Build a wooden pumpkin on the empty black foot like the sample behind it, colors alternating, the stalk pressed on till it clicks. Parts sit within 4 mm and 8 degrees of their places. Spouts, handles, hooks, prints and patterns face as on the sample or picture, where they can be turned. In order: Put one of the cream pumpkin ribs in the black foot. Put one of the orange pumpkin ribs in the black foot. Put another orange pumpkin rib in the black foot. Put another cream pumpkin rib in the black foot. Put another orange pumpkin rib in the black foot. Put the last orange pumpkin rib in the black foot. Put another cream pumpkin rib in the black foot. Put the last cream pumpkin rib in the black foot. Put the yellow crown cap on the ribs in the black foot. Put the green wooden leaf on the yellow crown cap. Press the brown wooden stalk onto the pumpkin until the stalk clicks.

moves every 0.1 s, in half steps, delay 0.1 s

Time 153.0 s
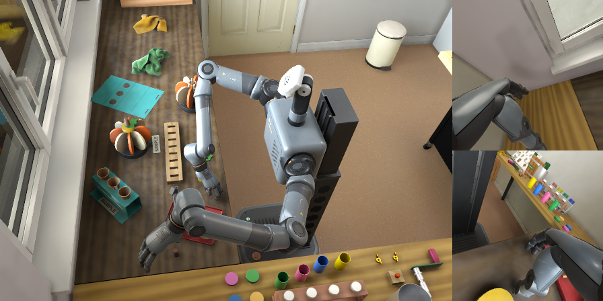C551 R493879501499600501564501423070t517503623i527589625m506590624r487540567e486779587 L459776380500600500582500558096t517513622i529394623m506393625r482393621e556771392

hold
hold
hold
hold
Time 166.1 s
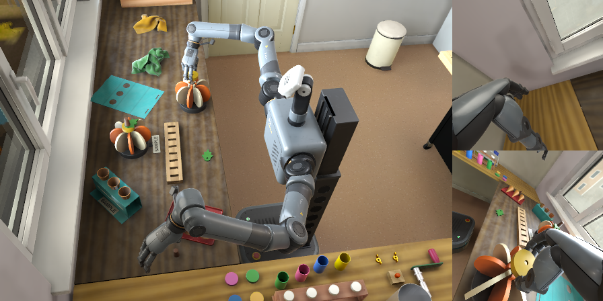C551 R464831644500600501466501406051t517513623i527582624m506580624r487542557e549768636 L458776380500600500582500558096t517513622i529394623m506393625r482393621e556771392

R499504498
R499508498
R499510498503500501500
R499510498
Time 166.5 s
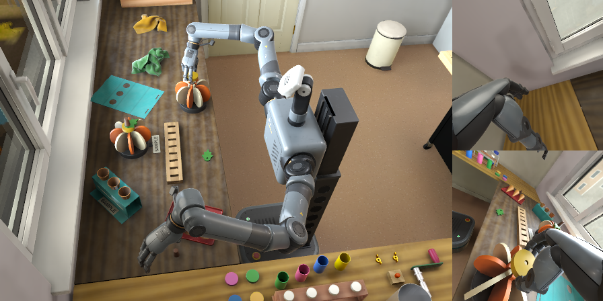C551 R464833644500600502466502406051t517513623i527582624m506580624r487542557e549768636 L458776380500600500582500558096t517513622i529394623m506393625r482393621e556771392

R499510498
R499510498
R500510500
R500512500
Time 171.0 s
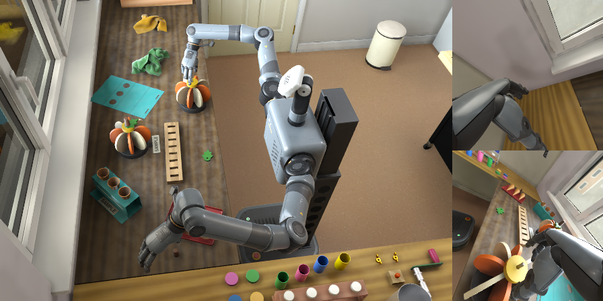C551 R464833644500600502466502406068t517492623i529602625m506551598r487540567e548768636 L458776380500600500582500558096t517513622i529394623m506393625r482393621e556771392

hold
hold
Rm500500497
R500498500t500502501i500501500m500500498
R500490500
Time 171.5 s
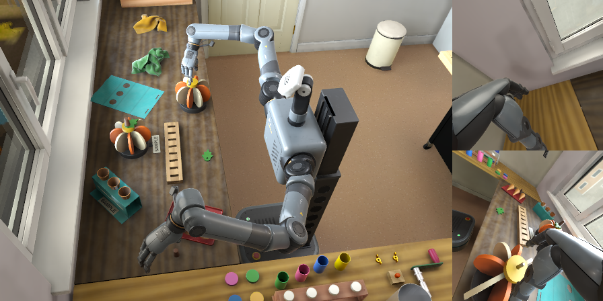C551 R464833644500600502466502406068t517488622i529601625m506544576r487540567e548768636 L458776380500600500582500558096t517513622i529394623m506393625r482393621e556771392

R502480499t500503501
R504466491500498500500
R505458478500492500500t500503501i500498500
R512470450500482500500t500505501i500495501
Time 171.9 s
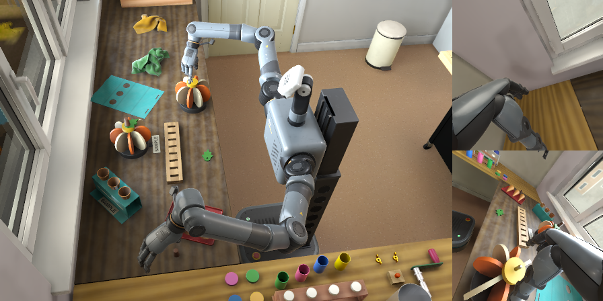C551 R464828642500600502467502406066t517491623i529602625m506544575r487540567e550768636 L458776380500600500582500558096t517513622i529394623m506393625r482393621e556771392

R518490423500470500500t500501500i500498500
R522506406499464498500t500501500i500498500
R522516399499462498500t500506501i500493501m500500498r500500498
R522524399499462498500t500504500i500497500m500499500r500500501
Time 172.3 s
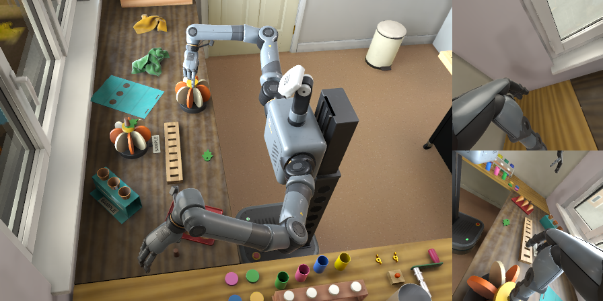C551 R468827622500600502493502400058t517495624i528596626m506544574r487540566e552767636 L458776380500600500582500558096t517513622i529394623m506393625r482393621e556771392

R522530399497462499500t500504501i500498501m500500499r500500499
R521536402498462501500t500499499i500502499m500500501r500500501
R523542404498460501500t500502499i500499499
R523544404499460498500
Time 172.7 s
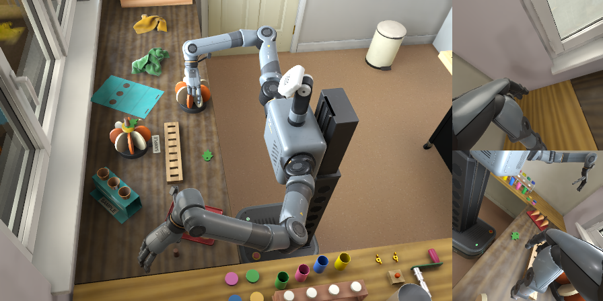C551 R473835600499600501523501403054t517499624i528594625m506544575r487540567e548767636 L459776380500600500582500558096t517513622i529394623m506393625r482393621e556771392

R521544405499462498500t500504500i500497500
R521546405497462499500t500504498i500495498
R522548406497462499500t500504500i500497500
R521552409497462499500t500510499i499491500m500500498r500500498e428504479
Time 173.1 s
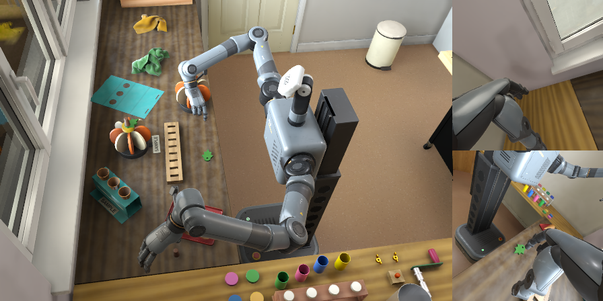C551 R478845579501600500551500414046t517504623i527589624m506544575r487540567e536768633 L458776380500600500582500558096t517513622i529394623m506393625r482393621e556771392

R520558410497462499500t500503496i500495494m500500501r500499500e421504471
R519562413498462501500t500502493m500500501r500500501
R518564416500462500500t499500493i500500493m500500501r500500501
R518564423499464498500t500502493i500498494
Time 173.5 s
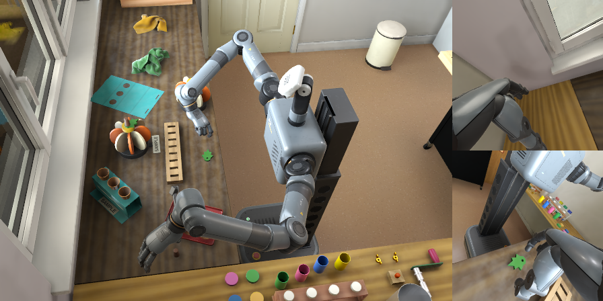C551 R482859559501600500574499433038t517509617i527583618m506544575r487540567e517771626 L458776380500600500582500558096t517513622i529394623m506393625r482393621e556771392

R516568431497468499500t500502500i500497499m500500499r500500499
R511568453498478501500t500501498i500499498m500500499r500501500e443528458
R506564472498490501500t500503499i500498499r500500499
R503544489498496501500t500507498i499494498m500500498r500500498
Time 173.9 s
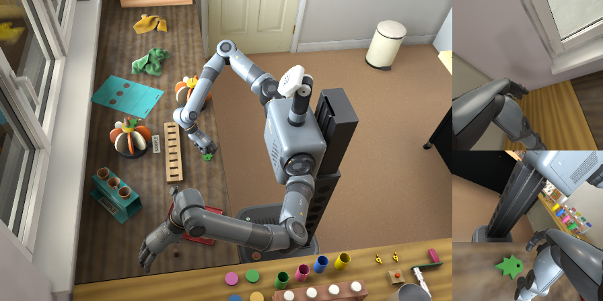C551 R484872549502600500585498447035t517511614i527581615m506544574r487541567e504778616 L458776379500600500582500558096t517513622i529394623m506393625r482393621e556771392

R502526499t500500499i500501500m500500501r500499500
Rt500503499i500497499m500500499r500500499
R500502500t500497498i500503498m500500501r500500501
Rt500501500i500498499
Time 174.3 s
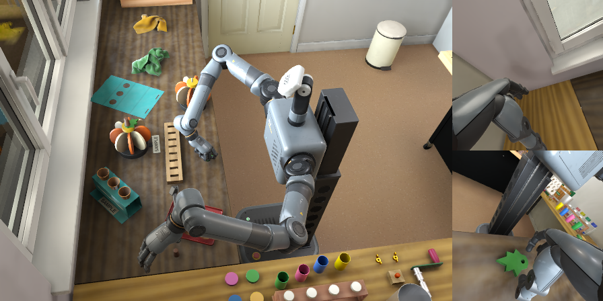C551 R484877548502600499585498448030t517515612i527578614m506544574r487540565e503779616 L458776380500600500582500558096t517513622i529394623m506393625r482393621e556771392

Rt500498499i500503499
R501500502r500500501
R501502502t500498499
R500504504
R500506504
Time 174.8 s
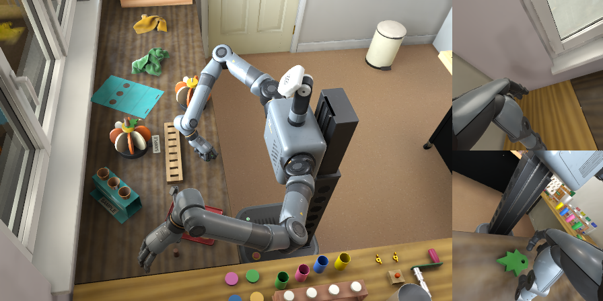C551 R484877548502600499585498448033t517512611i527581612m506544574r487540567e503780616 L458776380500600500582500558096t517513622i529394623m506393625r482393621e556771392

R500508504
R500510504
R499510506
R500508504
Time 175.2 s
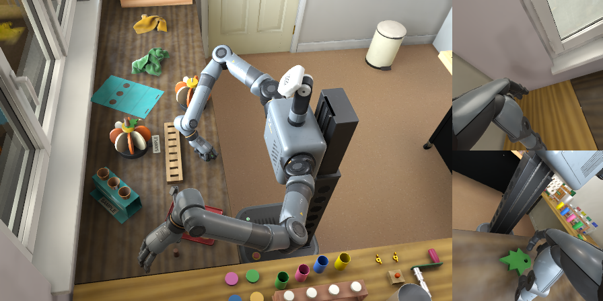C551 R484879549502600499585498448033t517512611i527581612m506544574r487540567e503781616 L458776380500600500582500558096t517513622i529394623m506393625r482393621e556771392

R499508503501500502500
R500510500
R500510500
R500508500
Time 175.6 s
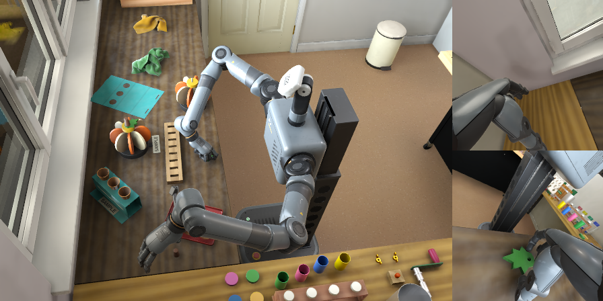C551 R484881550501600500585499448033t517512611i527581612m506544574r487540567e502781616 L458776380500600500582500558096t517513622i529394623m506393625r482393621e556771392

R500500500
hold
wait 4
R501504502t500501499i500498499
R500508500t500505497i500495497
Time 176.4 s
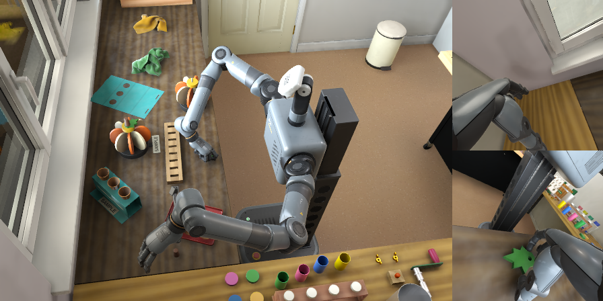C551 R484882550501600500585499448033t517512611i527581612m506544574r487540567e502782616 L459776380500600500582500558096t517513622i529394623m506393625r482393621e556771392

R500508500i500495497
Rt500505498i500496498
Rt500505500i500495500
Rt500501500i500499500
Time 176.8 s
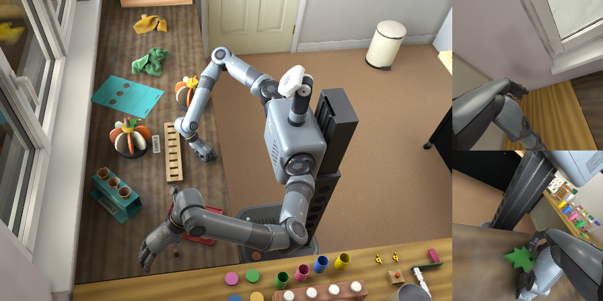C551 R484883550501600500585499448026t517517607i527576609m506544574r487540567e502782615 L458776380500600500582500558096t517513622i529394623m506393625r482393621e556771392

Rt501504500i500496499m500500499r500500499
Rt501508498i500493497m500500497r500500497
Rt501511498i499490496
Rm500500497r500500497
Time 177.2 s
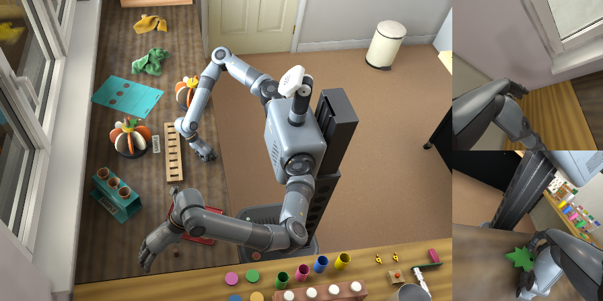C551 R484883550501600500585499448024t517519607i526574609m506544573r487540565e502782615 L458776380500600500582500558096t517513622i529394623m506393625r482393621e556771392

Rt501511498i499489497m500500497r500500497
Rm500500497r500500497
Rm500500497r500500497
R501492502m500500497r500500497
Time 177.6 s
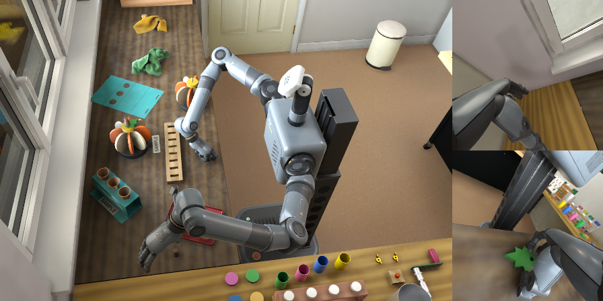C551 R484883550501600500585499448023t517519607i526574609m506544569r487540561e502782615 L459776380500600500582500558096t517513622i529394623m506393625r482393621e556771392

R503480501498500501500
R503458501498504501500i499489496m500500497r500501498
R503438501499510498500
R501418502499516498500
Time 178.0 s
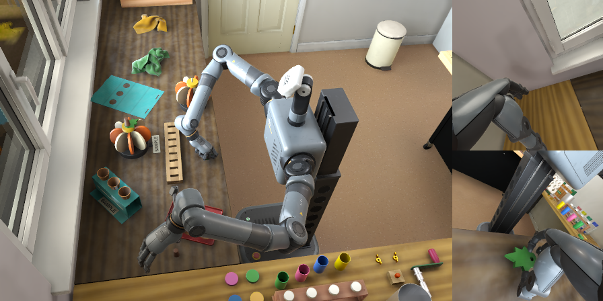C551 R484876550501600499584499446023t517519607i526574609m506544565r487541558e506778619 L458776380500600500582500558096t517513622i529394623m506393625r482393621e556771392

R499404506500524500500m500501498r500501499e546456528
R497404521502528499500e558456532
R493412538501528497500e564468535
R489426561499530498500
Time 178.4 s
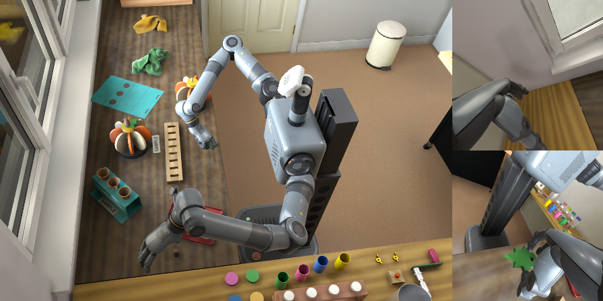C551 R484856553501600499573498431023t517519607i526574609m506545563r487542557e519769626 L459776379500600500582500558096t517513622i529394623m506393625r482393621e556771392

R482440582500530500500
R480446593502530499500
R481448594501530497500
R480454597502530499500
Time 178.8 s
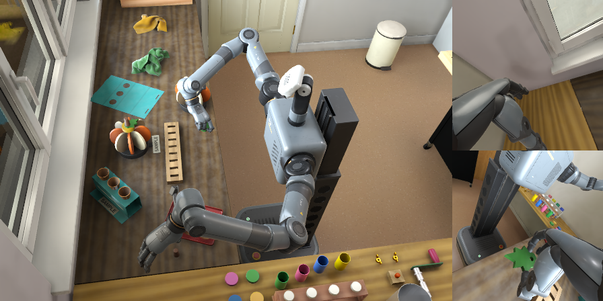C551 R480842571500600498554498416023t517519607i526574609m506545563r487542557e537767633 L458776380500600500582500558096t517513622i529394623m506393625r482393621e556771392

R479460598502530499500
R478466601500530500500
R477470604500530500500
R477472606502528499500
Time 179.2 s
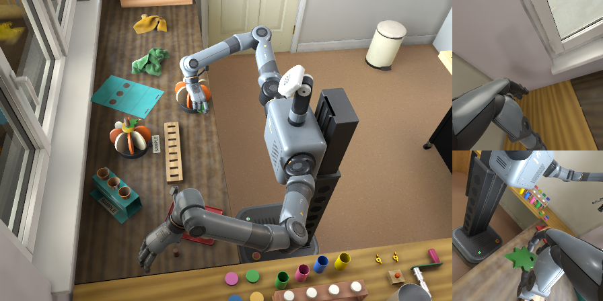C551 R476833593500600497533498406023t517519607i526574609m506545563r487542557e548767636 L458776380500600500582500558096t517513622i529394623m506393625r482393621e556771392

R476474605502528499500
R477478604500530500500
R477482604500530500500
R478492605502530499500
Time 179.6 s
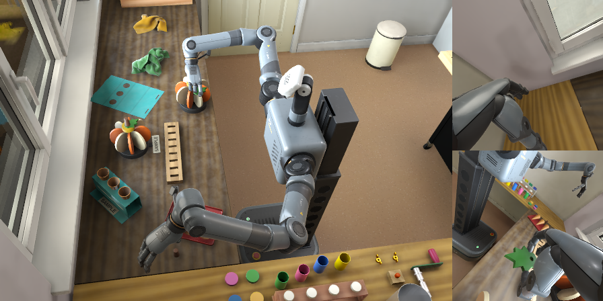C551 R471828616500600497511497401023t517519607i526574609m506545563r487542557e550767636 L458776380500600500582500558096t517513622i529394623m506393625r482393621e556771392

R478502605502530499500
R477508599500528500500
R479514591500526500500
R485522566501518502500
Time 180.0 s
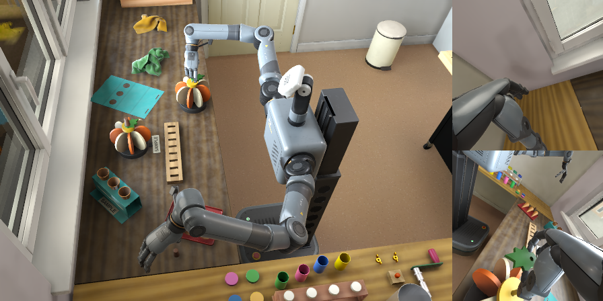C551 R467828639500600497488497401023t517519607i526574609m506545563r487542557e545768635 L458776380500600500582500558096t517513622i529394623m506393625r482393621e556771392

R491530539503510501500
R495526515503506501500
R499518503
R500508500500500500500
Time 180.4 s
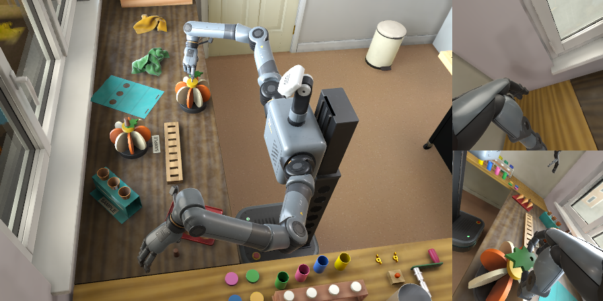C551 R465834646500600498481498402023t517519607i526574609m506545563r487542557e543768635 L458776380500600500582500558096t517513622i529394623m506393625r482393621e556771392

hold
hold
hold
R501500497500498500500
R502502496502494499500
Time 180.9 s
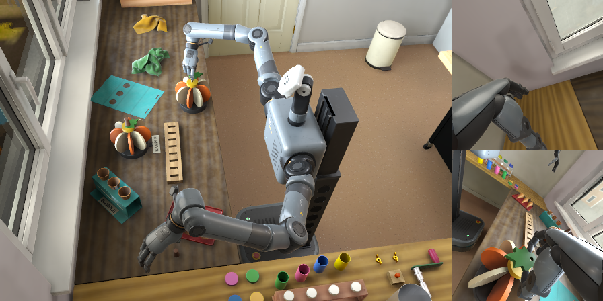C551 R465835646500600498481498402023t517519607i526574609m506545563r487542557e542768635 L458776380500600500582500558096t517513622i529394623m506393625r482393621e556771392

R502506496501492497500
R500510496501494497500
R499512498501496497500
R500510500
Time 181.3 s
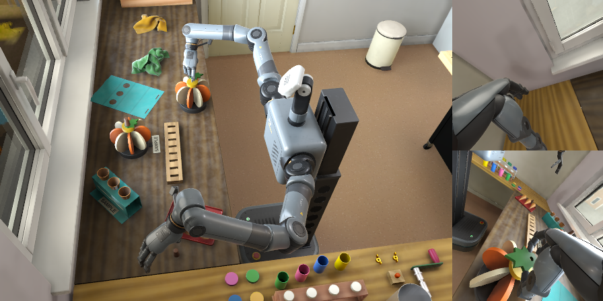C551 R465837646502600498486499401023t517519607i526574609m506545563r487542557e540769635 L458776380500600500582500558096t517513622i529394623m506393625r482393621e556771392

R502510499
R502510499
R500510500t503510498r500501499
R500510500
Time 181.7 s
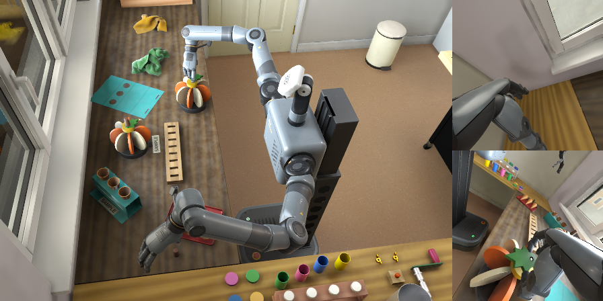C551 R465838646502600498486499401023t516519607i526574609m506545563r487542557e540769635 L458776380500600500582500558096t517513622i529394623m506393625r482393621e556771392

R500510500
R501510502
R501510502
R501512502
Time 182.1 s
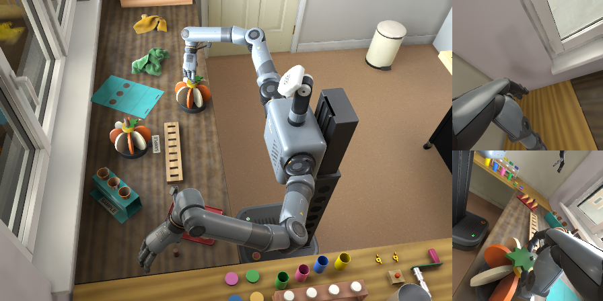C551 R465841646502600498486499401023t518519607i526574609m506545563r486543556e539770635 L458776380500600500582500558096t517513622i529394623m506393625r482393621e556771392

R503512501
R503510501
R501508502
R500500500
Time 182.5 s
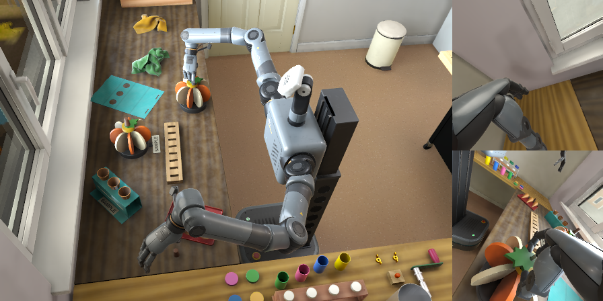C551 R465843646502600498486499401024t518519607i526574609m506545563r486543556e538770635 L459776379500600500582500558096t517513622i529394623m506393625r482393621e556771391

R503498501
hold
hold
hold
